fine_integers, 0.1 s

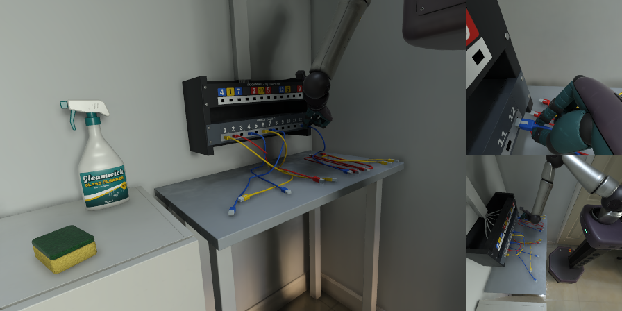R 593 -176 931, 70 -8 -71, -12 -99 -1, 0, tips 15 36 125, 16 53 126, 6 43 73, -10 40 66, -21 39 59. Base. Camera -43 588 1031, 82 -53 -20, -56 -83 -8
59286,-17622,93130,28609,-1802,11788,0,1531,3627,12501,1635,5297,12589,630,4349,7350,-958,4046,6559,-2104,3895,5920,0,0,0

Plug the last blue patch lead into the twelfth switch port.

59463,-17604,93136,28604,-1794,11794,7,1728,6178,11500,2031,3013,11495,630,4345,7097,-959,4050,6305,-2095,3892,5669,7,0,0
